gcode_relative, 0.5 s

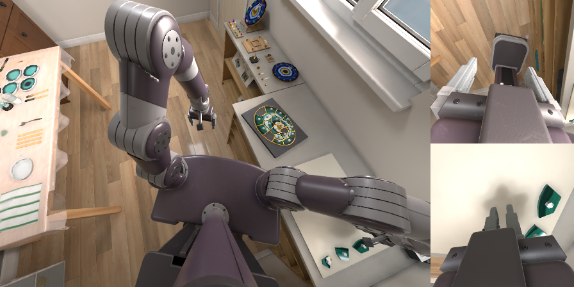R 5 -653 840, 9 -7 -99, -72 -69 -2, 18. L 326 126 965, 0 0 -100, 0 -100 0, 94. Base. Camera -5 7 1587, 36 6 -93, 17 -99 0

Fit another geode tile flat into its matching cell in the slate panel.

T1 G91 G1 X-80.5 Y-52.5 Z-17.0 A0.9 B0.8 C-18.8 S17.9
T2 G91 G1 X-0.4 Y0.0 Z0.1
